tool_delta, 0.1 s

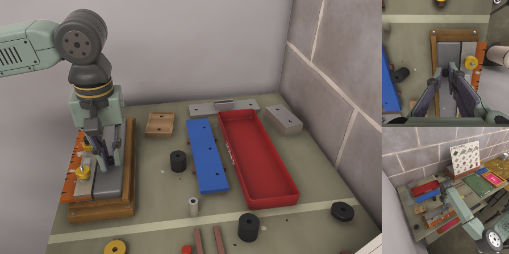R -171 406 463, 0 100 0, -99 -1 -13, 13. Base. Camera 484, -2 59 81, 100 3 0

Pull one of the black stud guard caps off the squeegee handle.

R500500511501500500488 B500500500
